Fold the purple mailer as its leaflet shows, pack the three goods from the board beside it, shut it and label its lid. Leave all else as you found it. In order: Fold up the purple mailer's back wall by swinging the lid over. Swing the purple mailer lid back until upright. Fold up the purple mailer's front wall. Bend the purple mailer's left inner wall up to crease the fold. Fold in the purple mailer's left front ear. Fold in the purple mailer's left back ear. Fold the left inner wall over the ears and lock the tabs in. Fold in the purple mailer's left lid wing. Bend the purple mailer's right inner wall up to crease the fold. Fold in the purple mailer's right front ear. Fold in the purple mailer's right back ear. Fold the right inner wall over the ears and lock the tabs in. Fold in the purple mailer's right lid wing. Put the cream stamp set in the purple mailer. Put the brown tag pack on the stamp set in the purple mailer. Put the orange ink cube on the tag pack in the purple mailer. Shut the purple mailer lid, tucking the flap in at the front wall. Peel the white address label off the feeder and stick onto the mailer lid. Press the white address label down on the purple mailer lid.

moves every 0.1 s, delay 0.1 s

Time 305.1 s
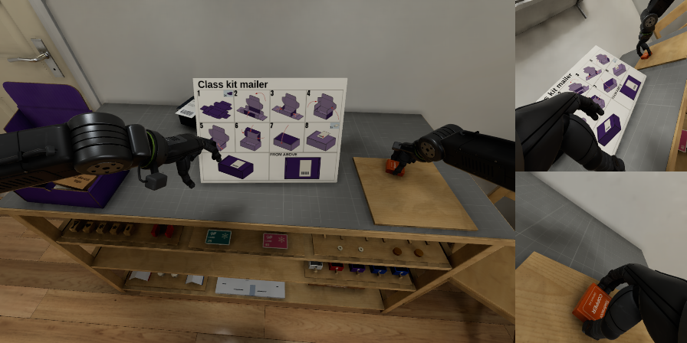C546 R615625376493600503537500593045t513511605i520569605m506569605r492534552l483533547e613555282 L477585333519597515442524422067t513500604i520421605m506421605r491466555l482468550e387549275 E506546

R492462493500497500500
R485451489500494500500r500500498l500501498
R479450484500491500500
R473456480500489500500
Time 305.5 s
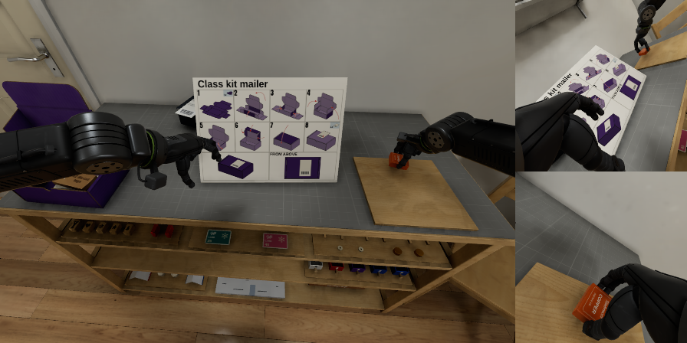C546 R613614374493600503534500594045t512511605i520569605m506569605r492534549l482533544e616548279 L477585333519597515442524422067t513500604i520421605m506421605r491466555l482468550e387548275 E506546

R465466474500486500500r500501499l500501499
R458474469499483500500e513485479
R452481465499480500500e512488480
R449486462499479500500e510492483
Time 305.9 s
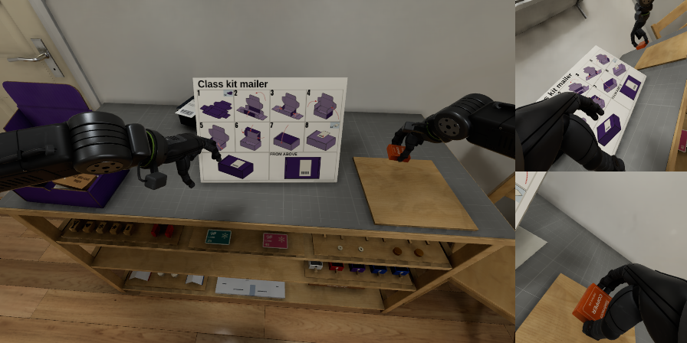C546 R603601367494600502520499598045t512511605i520569605m506569605r492534548l482535543e621542271 L477585333519597515442524422067t513500604i520421605m506421605r491466555l482468550e387548275 E506546

R447490461500478501500r500501499e509496484
R447493461500478501500e507497487
R447495461499478501500
R447496461499478500500
